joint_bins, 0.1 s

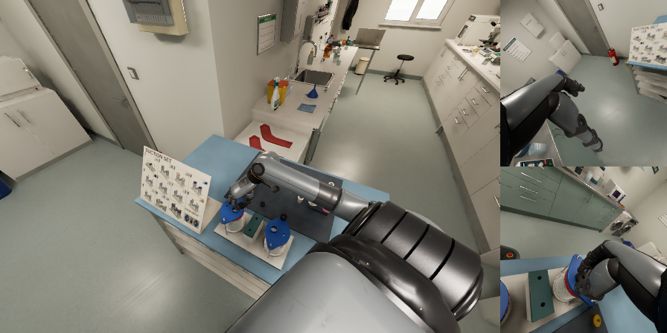R joints -4 49 -10 114 74 -70 -49, 452 -272 204, 0 0 -100, 37 93 0, 19, tips 16 27 123, 25 63 125, 6 63 125, -14 43 56. L joints -24 71 65 127 90 -97 16, 371 481 601, 0 0 -100, -100 0 0, 96, tips 17 13 122, 29 -106 123, 6 -107 125, -18 -107 121. Torso joints 928. Base. Head -38 45. Camera 114 -51 825, 56 -44 -71, -62 -79 0

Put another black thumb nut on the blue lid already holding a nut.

126 129 129 130 128 128 128 11 128 128 128 128 128 128 128 128 128 128 128 128 128 126 130 130 129 126 128 255 128 128 128 128 128 128 128 128 128 128 128 128 128 124 128 128 128 128
